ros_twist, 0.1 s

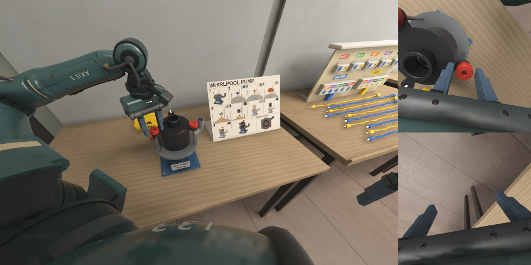R 383 -279 205, 0 0 -100, 0 100 0, 110. L 321 325 232, 0 0 -100, -95 31 0, 39. Base. Head 29 41. Camera 103 40 506, 66 36 -66, 48 -88 0

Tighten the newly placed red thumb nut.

right_twist: {linear: {x: 0.000, y: 0.000, z: 0.000}, angular: {x: 0.00, y: 0.00, z: 0.00}}
right_gripper: {position: 0.110}
left_twist: {linear: {x: 0.000, y: 0.000, z: 0.000}, angular: {x: 0.02, y: -0.03, z: 2.23}}
left_gripper: {position: 0.039}
cmd_vel: {linear: {x: 0.000, y: 0.000}, angular: {z: 0.00}}
head: {pan: 0.00, tilt: 0.00}
